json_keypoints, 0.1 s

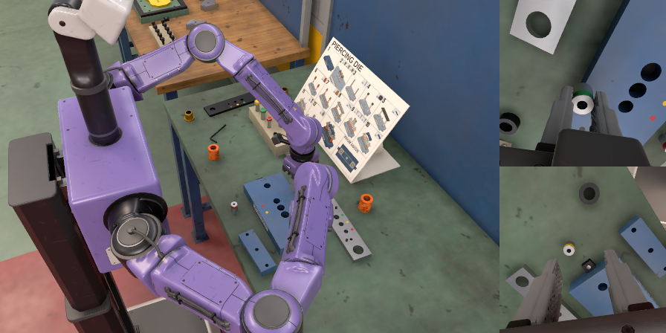R 434 -222 170, -1 0 -100, -90 43 1, 46. L 531 23 80, 0 0 -100, -95 -31 0, 23. Base. Camera 91 -775 1077, 24 66 -71, 94 -34 -1
{"right": {"points": [435.4, -221.7, 290.1, 464.0, -236.1, 169.9, 404.6, -208.2, 170.3]}, "left": {"points": [530.4, 22.8, 200.5, 510.4, 16.3, 80.4, 551.0, 29.4, 80.5]}, "base": [0.0, 0.0, 0.000]}

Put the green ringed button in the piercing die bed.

{"right": {"points": [467.7, -209.1, 211.9, 500.7, -210.9, 92.0, 435.2, -207.2, 91.8]}, "left": {"points": [483.2, -17.2, 204.3, 473.7, -20.3, 84.3, 492.7, -14.2, 84.3]}}
